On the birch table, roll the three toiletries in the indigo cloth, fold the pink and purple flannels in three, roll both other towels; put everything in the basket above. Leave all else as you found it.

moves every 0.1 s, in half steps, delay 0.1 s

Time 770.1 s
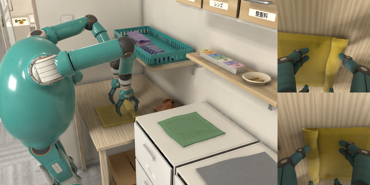C526 R482705615502600505408504462074t500455646i512545646m488547646e484595558 L471705650505600498592496538075t500547646i512455646m488454646e428594687

R515500505i500495500m500495500 L515500505t500496500i500505500m500505500
R514500507t500504500i500495500m500495500 L514500507t500494500i500505500m500505500
R514500507t500504500i500495500m500495500 L513500506i500505500m500505500
R513500506499500502500t500505500i500495500m500495500 L513500506499500502500t500495500i500505500m500505500
R514500504t500505500i500495500m500495500 L514500507t500495500i500505500m500505500
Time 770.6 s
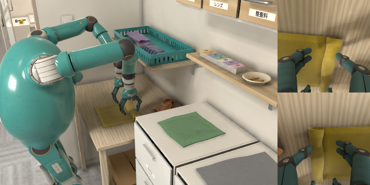C526 R486705617501600505408503462061t500461646i512539646m488540646e485598558 L475705652504600498592497538061t500540646i512462646m488461646e429597687

R515502505t500505500i500495500m500495500 L517502506t500495500i500505500m500505500
R516502508t500505500i500495500m500495500 L515502505t500495500i500505500m500505500
R514502507t500505500i500495500m500495500 L514502507t500495500i500505500m500505500
R514502507t500505500i500495500m500495500 L514502507t500495500i500505500m500505500
R513502506t500505500i500495500m500495500 L514502504t500495500i500505500m500505500
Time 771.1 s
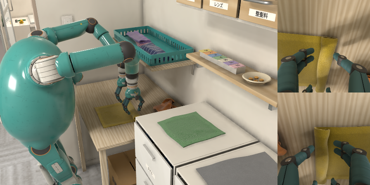C526 R491706618501600504408502462048t500468646i512532646m488534647e485600558 L479705654503600497592498538048t500533646i512469646m488468647e429599687

R512500503t500505500i500495500m500495500 L512500503t500495500i500505500m500505500
R507500503t500504500i500495500m500495500 L507500503t500495500i500505500m500505500
R505502503m500495500 L504500502t500497500i500501500m500502500
Rt500503499i500498500m500498500 L502502501t500492498i500505499m500506499
R500500500t500509498i500495499m500495499 Lt500497499i500502500m500502500
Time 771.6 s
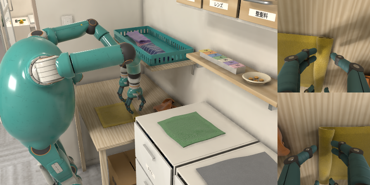C526 R493706619501600504408502462035t500474646i512525646m488527647e485602558 L481706654504600497593498538035t500526646i512474646m488473647e430600686

Rt500501500i500499500m500498500 L500500500t500501500i500501500
Lt500503501
Rt500496501
Le496512509
Le488530521
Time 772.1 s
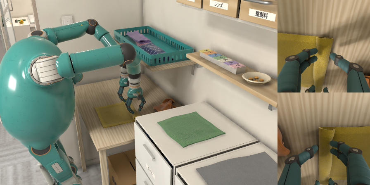C526 R493706619501600504408502462032t500475645i512524646m488525646e485601558 L481706654504600497593498538033t500525645i512476646m488475646e429601687

Rt500499500 Le484540525
L499500502500500500500e484542524
Le483544521
Le484546519
L502498501e486538516
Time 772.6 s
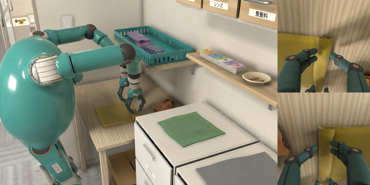C526 R493706619501600504408502462033t500474645i512524646m488525646e485601558 L481706654503600497593498538033t500526646i512476646m488475646e424613694

Re498496504 Le492522507
hold
hold
hold
hold
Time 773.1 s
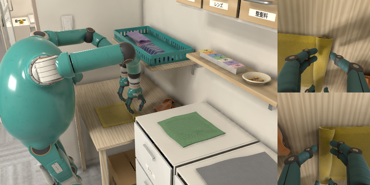C526 R493706619501600504408502462033t500474645i512524646m488525646e485601558 L481706654503600497593498538033t500526646i512476646m488475646e423615695

hold
Re507518486
Re512532475
Re510538474
R500500500e508536475
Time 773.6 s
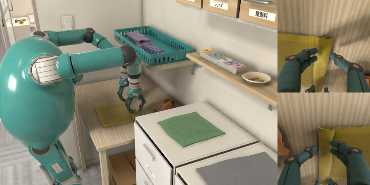C526 R493706619501600504408502462033t500474645i512524646m488525646e487607554 L481706654503600497593498538033t500526646i512476646m488475646e423615695

Re504522486
hold
hold
hold
hold
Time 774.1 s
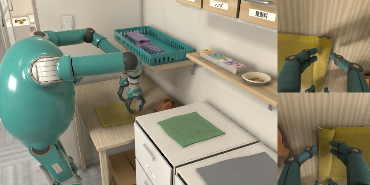C526 R493706619501600504408503462033t500474645i512524646m488524646e487609552 L481706654503600497593498538033t500526646i512476646m488475646e423615695

R502504501t500502500i500499500m500498500 L504504502t500498500i500502500m500502500
R504508502503500499500t500503500i500498500 L509508504499500497500t500496499
R505512503m500497500 L513512506500500496500t500497500i500503500m500503500
R508512502503500499500t500503499i500498499 L513514506t500496499
R508514502500500504500t500508497i500494498m500493498 L511516505497500505500t500492498i500506499m500506499
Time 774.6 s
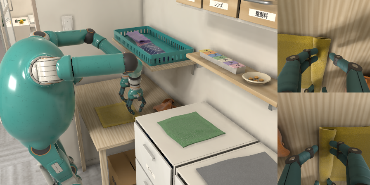C526 R494708620501600506408504462028t500477645i512522646m488522646e487611552 L484708656505600497592496538027t500522645i512478646m488478646e424617694

R507514503497500512500t500501500i500500501m500499500 L509514504494500513500t500499500i500500501m500501500
R507514503493500514500t500504499i500498500m500497499 L507512503493500514500t500496499i500503499m500504499
R505512503493500514500t500499502i500500501m500499501 L504510502493500514500t500501502i500501501m500501501
R504508502496500514500t500501500i500498500m500498500 L502508501494500513500t500497499i500503499m500503499
R502506501497500512500t500507498i500494499m500494499 L502506501495500511500t500491497i500508498m500507498
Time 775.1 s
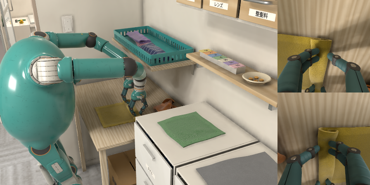C526 R496712620489599501408490462021t500481645i512520646m488518646e486618555 L485711656493599491592510538020t500518645i512481646m488481646e427622689

R502502501495500511500t500514495i500489497m500489497 L504504502497500512500t500486494i500511496m500511496
R502504501495500511500t500514494i500489496m500489496 L504504502498500510500t500491497i500508498m500508498
Rt500509497i500492497m500492497 L501502498497500505500t500498500i500504500m500503500
Rt500501501i500497500m500497500 Lt500503502i500500501
R500500500t500496503i500501502m500500501 L500500500t500503502i500499501m500499501
